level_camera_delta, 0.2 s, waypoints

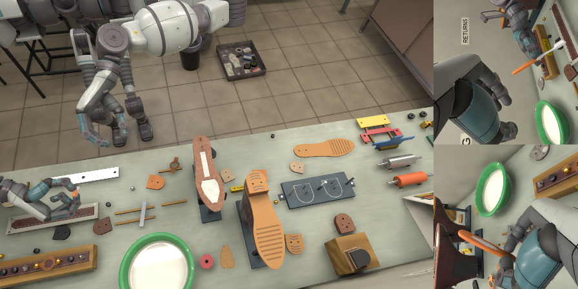R -386 749 273, 86 12 50, 34 59 -73, 0, tips 26 42 133, 27 70 135, 9 55 78. L -263 613 381, 47 58 -67, 79 7 61, 30, tips 22 -32 153, 30 -83 155, 6 -83 154. Base. Camera 909, 3 86 51, 100 -3 0

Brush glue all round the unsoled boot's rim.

R551503509505500491499t501503499i501497498m500500500 L521509487497510492501t500500500i500499500m500500500 B500500500
